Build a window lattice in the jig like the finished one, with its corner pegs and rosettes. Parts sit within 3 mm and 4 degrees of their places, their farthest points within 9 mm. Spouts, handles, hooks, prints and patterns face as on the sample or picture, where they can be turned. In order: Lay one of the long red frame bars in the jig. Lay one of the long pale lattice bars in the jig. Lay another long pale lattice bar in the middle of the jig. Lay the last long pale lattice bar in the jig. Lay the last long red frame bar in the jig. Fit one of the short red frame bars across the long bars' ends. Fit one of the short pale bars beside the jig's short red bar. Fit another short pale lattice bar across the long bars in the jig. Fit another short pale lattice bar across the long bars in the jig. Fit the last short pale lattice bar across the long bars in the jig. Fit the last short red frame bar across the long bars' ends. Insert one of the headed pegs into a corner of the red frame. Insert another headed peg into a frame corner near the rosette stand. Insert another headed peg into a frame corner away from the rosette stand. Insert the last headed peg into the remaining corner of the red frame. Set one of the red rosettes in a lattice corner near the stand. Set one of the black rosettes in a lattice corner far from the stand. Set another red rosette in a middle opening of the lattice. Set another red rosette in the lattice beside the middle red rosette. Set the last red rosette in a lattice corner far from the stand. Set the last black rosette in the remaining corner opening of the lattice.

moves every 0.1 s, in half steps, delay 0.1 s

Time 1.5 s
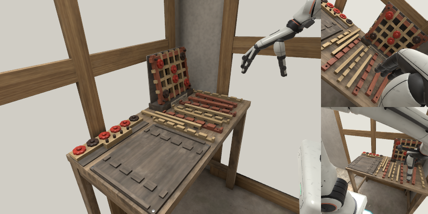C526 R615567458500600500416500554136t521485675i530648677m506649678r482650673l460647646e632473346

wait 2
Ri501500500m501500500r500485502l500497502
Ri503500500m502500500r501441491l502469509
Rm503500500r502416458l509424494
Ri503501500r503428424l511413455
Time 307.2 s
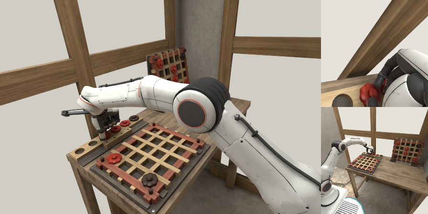C526 R425627432498600507488493599010t524544654i525589657m509561605r486557594l470556584e519547336

Rt500502501i501495500
Ri501495500
Rt500503500i500495500
Rt500503500i499500500
Rt500504500
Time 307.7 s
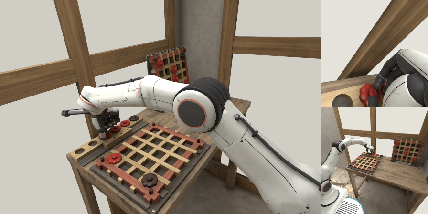C526 R425627432498600507488493599004t524548655i525585657m509561605r486557594l470556584e519547336

Rt500500499i500498499
Rt500502499i501494498m500500497r500500497l500500498
Rm500499495r500500496l501500496
Rr500500496
R501490498m500500495r500500496l501501496
R502480497t501503499m500500496r500500496l500501497
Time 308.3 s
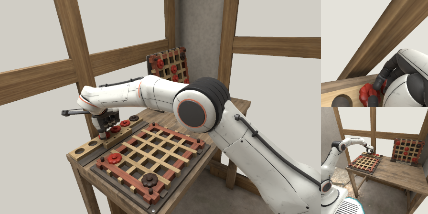C526 R425626432498600507488493599004t524547655i526583656m509561600r486557589l470556580e519547336

R501472498t501504498m500500496r500501496l500501497
R503466499t501505498i501495499m500501496r500501496l500501497
R503456499t500504498i500496499m500501496r500501496l500501497
R508446495t500503499i501497499m500501497r499501498
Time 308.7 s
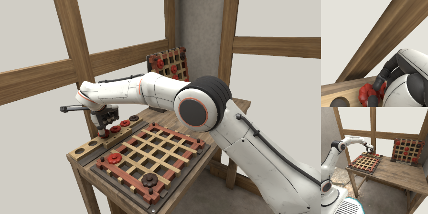C526 R425619432498600507488493599004t525547655i526582657m509562594r486558584l470558576e520545336

R533452481m500501499r499502499
R563468464499502502500
R582482453m500500502r500501501l501500501
R590492448499500502500i500497498r500500501
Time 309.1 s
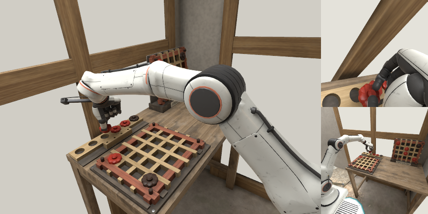C526 R434612426497600507489493599004t525547655i526582657m509563593r486560583l469558575e531533328

R593500448499500502500t500504498m500500501
R594500446i500496498m500501498r500500499l500500499
R594498446497500501500t500505498m500501497r500501497l500501498
R593498448497500501500i501495498m500501496l500501497
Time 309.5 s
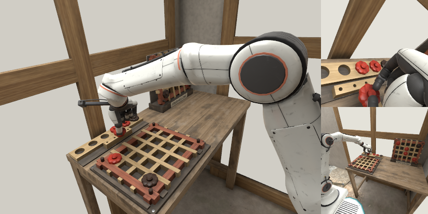C526 R456612413494600507489492599004t524547655i525583657m509563593r486560583l469558575e549520317

R593500448t500506498r500501497
R591500447497500501500i501494497m500501498l500501498
R593498448t501506498r499501498
R590498448
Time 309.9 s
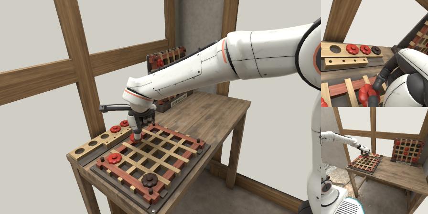C526 R474612402492599507489492599005t524547655i525583657m509564590r486560580l469559573e566514304

R583502451498502499500
R572508458497502501500
R548520474
R521528490
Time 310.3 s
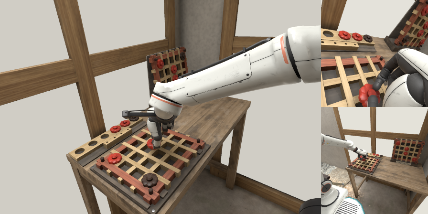C526 R490613392491599507489492599005t524547655i525583657m509564590r485561580l468560572e579514294

R506522499
Rt500504498i501495498
Rt500503499i500497499m500499502r500500502l501499502
Rm500499503r500499503l501498503
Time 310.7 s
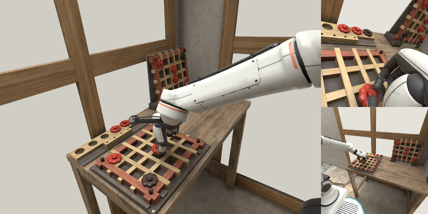C526 R492617391492599506489493599005t524547655i525583657m509564590r485561580l469559573e578514295

Rm500499504r500499504l501498504
R500504500498494499500m500499504r500499503l501499503
R499508502498490499500
R501510503498492499500
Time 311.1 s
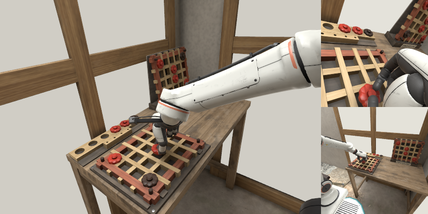C526 R491618392492600505486494599004t524547655i525583657m509562595r486559584l469558577e578514295

R502508501i501496498
R501508498
R501508498
R500508500r500500501
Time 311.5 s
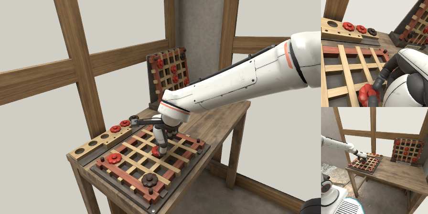C526 R491620391492600504484495599004t524547655i526583657m509562595r486559584l469558577e577514296

R502508501i500497498m500500501
R502506501
R501504498
hold
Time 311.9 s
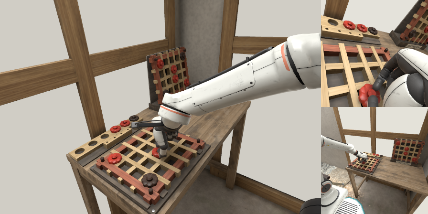C526 R491622392492600504484495599004t524547655i525583657m509562596r486559585l469558577e576514296

hold
hold
R501500503
hold
R502504501500502500500
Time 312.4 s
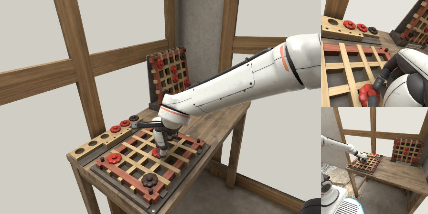C526 R491622392492600504484495599004t524547655i525583657m509562596r486559585l469558577e576514296

R501506498
R500508500
R500508500
R502512501t501504498
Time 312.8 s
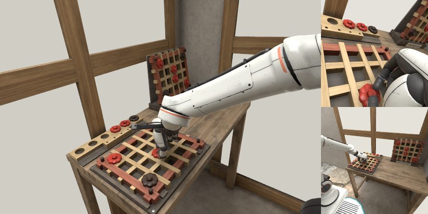C526 R491623392492600504485495599004t524547655i525583656m509562596r486559585l469558577e576514297

R503514499i501496499m500500499r500500499l501500499
R503514499t501505499i501495499m500501497r500500498l501500498
Rt501506499m500501496r500501496l500501497
Rm500501496
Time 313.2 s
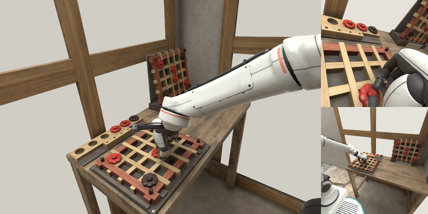C526 R491623392492600504485494599005t524547654i526583656m509563593r486559583l469558575e576514297

Ri501494498m500501497r500501497l500501498
Rt500505499i500496499
R501508498t500502500i500498500m500500501r500500501l501500500
R501502498t500499500i500501500m500499502l500499501
R503500499t500498500
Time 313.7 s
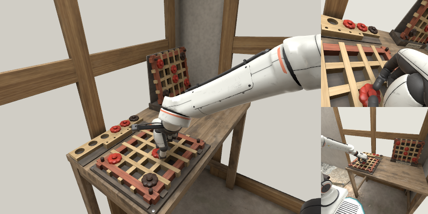C526 R491623392492600504485495599005t524547654i526583656m509563592r486560582l469558574e576514297

R503494499t500497500i500502500l500500501
R500478500t500497500i500503500
R491462506t500494500i499508500m500500503r500499502l501500502
R472470525t500496500m500499507r500497505l501498505
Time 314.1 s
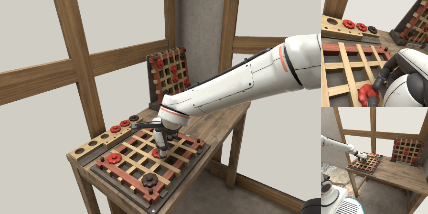C526 R491620392492600504485495599009t524544654i526585656m509563592r486560582l469558575e577514296

R452486545501500498500t500498500m500500508r500497505l500499504
R435496561i499502500m500500508r500500503l500501504
R426498567501502498500m500500506r500500503l500500504
R425498569503502499500m500500503r500499504l501500502
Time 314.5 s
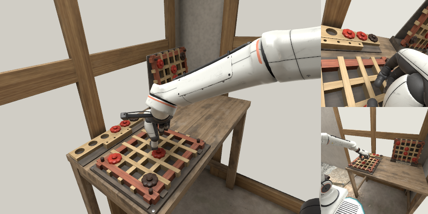C526 R478617405494600504486495599015t524541654i524592656m509562603r486558588l469558581e563515307

R428498568503502499500m500500502r500498504l501500502
R427498570r500500503l501500502
R424498570504502500500r500500502
R425498569r500501502l500499501
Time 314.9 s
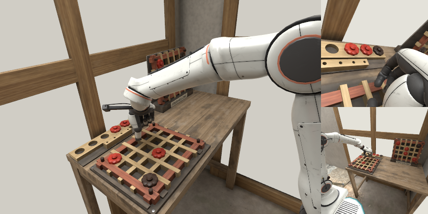C526 R462617420496600504487495599015t524541654i524592656m509562605r486557593l470557583e548522321

R425498569504500500500l500499501
R427498570504502500500m500500501
R428496568504502500500l501499501
R431496563
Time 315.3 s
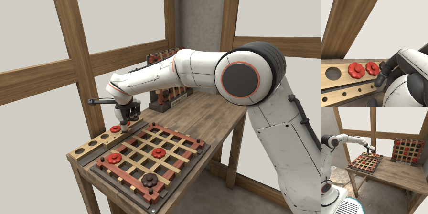C526 R447617434497600505488494599015t524541654i524592656m509562605r486557594l469556584e533534333

R441500555504500500500
R461512539
R480520520
R493512507
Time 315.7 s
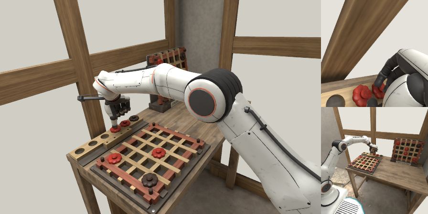C526 R436619444498600506488493599015t524541654i524592656m509562605r486557594l470556585e525545341

hold
hold
hold
R502498501500502500500
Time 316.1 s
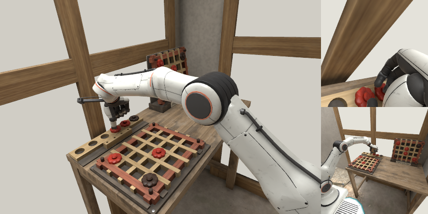C526 R436620445497600507488492599015t524541654i524592656m509562605r486557594l470556585e525545341

hold
R501508498
R501522498
R500530500501500498500
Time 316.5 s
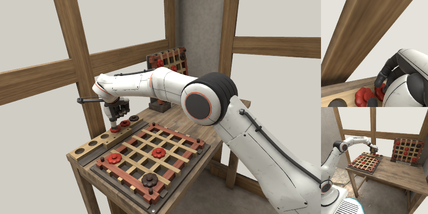C526 R436622445498600507488493599015t524541654i524592656m509562605r486557594l470556585e524546341

R502528501
R503518499
hold
Rt500500501
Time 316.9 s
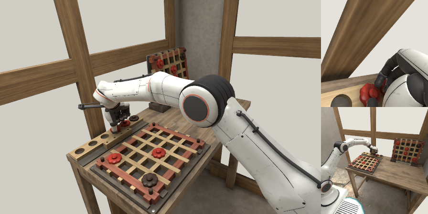C526 R436627445498600508488492599015t524541654i524592656m509562605r486557594l470556585e523547342

Rt500502501i500498500
Rt500504501i500495500
hold
Ri501495500
Rt500502500i501495500
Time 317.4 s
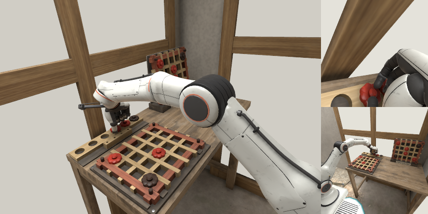C526 R436627445498600507488492599009t524545654i525588656m509562605r486557594l470556585e523547342

Ri501495500
Rt500502500i500495500
Rt500498501i499500500
Rt500501500i500498499m500500499r500500499l500500499
Rt501502499i501497498m500500496r500500496l500500496
R501498498m500499495l501500496
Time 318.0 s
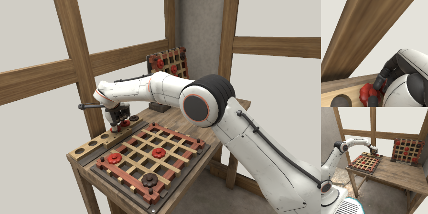C526 R436627445498600508488492599005t525546654i526584656m509562603r486557591l470556582e523547342

R501490498t500503499i500496498m500500495r500500496l501501496
R501480498i500496499m500500495r500500496l501501496
R501472498t500503499m500500496r500500496
R501468498t500505499m500500496r500501496l500501497
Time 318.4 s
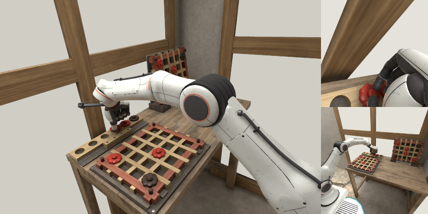C526 R436623445498600508489492599004t524547654i526583656m509562597r486557587l470557578e524546341

R503460499t500504499m500500496r499501496l500501497
R505450496t500503499i500498499m500501497
R523450479499500502500m500501499r499502499l500500499
R543462459m500500501l500500501
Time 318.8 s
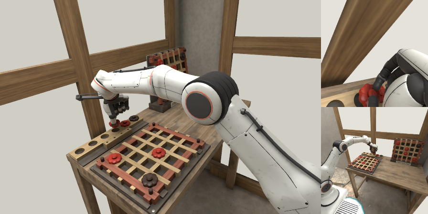C526 R437614443498600507489492599004t524547654i525583657m509563594r486558584l469558575e526542339

R561478442499500502500m500500502r500501501
R569492433499500502500
R574498429499500502500i501497499
R575498427499500502500t501504499i501496499m500500499r500501499l501500499
